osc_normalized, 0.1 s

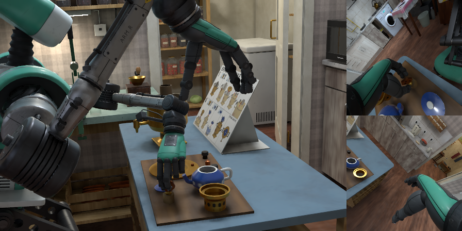R 364 -472 389, 0 0 -100, 100 0 0, 96, tips 15 -12 123, 21 106 124, 4 106 125, -13 107 122, -28 104 102. L 401 -135 65, 0 -1 -100, 57 82 -1, 26, tips 15 -26 124, 24 -67 125, 7 -68 125, -10 -40 66, -22 -39 60. Base. Camera -4 -1128 546, 39 88 -26, 91 -41 -5

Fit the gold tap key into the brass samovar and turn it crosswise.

[0.000, 0.000, 0.000, 0.000, 0.000, 0.000, -1.00, 0.000, 0.000, 0.000, 0.000, 0.000, 0.000, 0.000, 0.000, 0.000, 0.000, 0.000, 0.000, 0.000, 0.000, 0.000, 0.000, 0.000, 0.000, 0.000, 0.000, 0.000, 0.53, -0.001, -0.018, 0.000, 0.000, 0.010, -0.003, 0.000, 0.020, 0.000, 0.000, 0.000, 0.000, 0.000, 0.000, 0.000, 0.000, 0.000, 0.000]
